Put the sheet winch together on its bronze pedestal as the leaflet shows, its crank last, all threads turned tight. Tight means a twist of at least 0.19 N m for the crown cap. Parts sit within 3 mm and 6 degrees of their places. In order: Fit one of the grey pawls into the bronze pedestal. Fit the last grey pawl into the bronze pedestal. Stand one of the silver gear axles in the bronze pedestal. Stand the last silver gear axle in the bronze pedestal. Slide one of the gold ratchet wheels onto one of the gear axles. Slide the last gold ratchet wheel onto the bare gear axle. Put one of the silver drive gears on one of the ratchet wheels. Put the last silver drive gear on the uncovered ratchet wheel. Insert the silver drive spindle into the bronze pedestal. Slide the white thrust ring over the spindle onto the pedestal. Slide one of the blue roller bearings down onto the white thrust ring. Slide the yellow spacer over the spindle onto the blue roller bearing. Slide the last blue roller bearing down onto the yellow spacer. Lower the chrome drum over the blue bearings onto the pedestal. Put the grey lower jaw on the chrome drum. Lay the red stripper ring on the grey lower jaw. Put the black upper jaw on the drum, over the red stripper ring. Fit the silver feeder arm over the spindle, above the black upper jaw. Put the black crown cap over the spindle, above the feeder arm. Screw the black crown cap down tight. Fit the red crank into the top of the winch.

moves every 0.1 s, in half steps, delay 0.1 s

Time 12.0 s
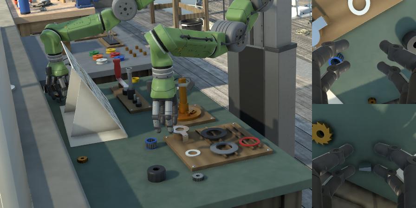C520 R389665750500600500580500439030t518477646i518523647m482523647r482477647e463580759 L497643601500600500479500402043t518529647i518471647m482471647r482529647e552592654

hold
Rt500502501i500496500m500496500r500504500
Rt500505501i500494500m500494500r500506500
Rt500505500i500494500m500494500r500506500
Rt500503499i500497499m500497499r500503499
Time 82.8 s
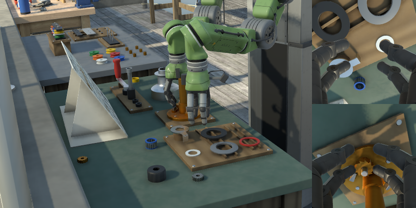C520 R510658693500600500600500494026t518479647i518521646m482521647r482479647e544597762 L522642612500600500479500402043t518529647i518471647m482471647r482529647e577594665

hold
Rt500499500i500501500m500489496r500511496
Rt500493500i500507500m500495497r500505496
Rt500492500m500498497r500503496
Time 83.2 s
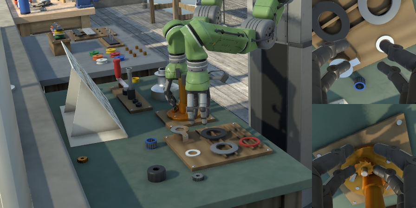C520 R510658693500600500600500494030t518477647i518523646m482522646r482479646e544597762 L522643612500600500479500402043t518529647i518471647m482471647r482529647e577594665

Ri500506500m500499497r500502497
Rt500498500m500500498r500500498
Rm500500499r500499500
Rm500501500r500498500
